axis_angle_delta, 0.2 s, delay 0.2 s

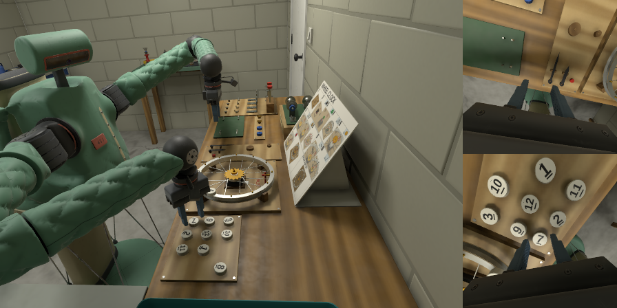R 564 -342 24, 0 0 -100, -74 -67 0, 42. L 572 165 129, 0 0 -100, 2 -100 0, 45. Base. Camera 780 -947 559, -13 87 -48, 99 10 -8

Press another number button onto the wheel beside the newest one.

right position: 0.0 0.0 -0.8
left position: 0.0 0.0 0.0
base: 0.0 0.0 0.0
